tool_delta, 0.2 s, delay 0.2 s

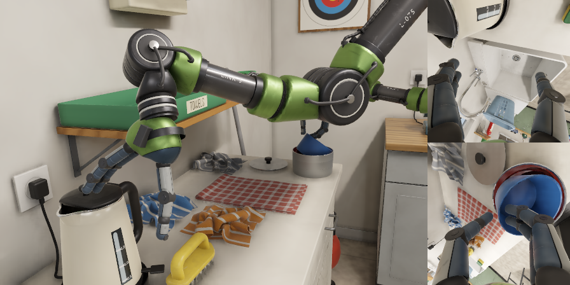R 339 327 1267, -49 87 -3, 87 49 7, 20, tips 0 -19 144, 12 19 146, -12 19 146. L -149 232 500, -45 88 -16, 82 33 -47, 126, tips 0 75 145, 12 -74 147, -12 -74 147. Base. Camera 482, -1 26 96, 100 5 0

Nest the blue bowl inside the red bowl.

R500499506503500502506t500496501i500502501m500503501 L500500500500500500500 B500500500
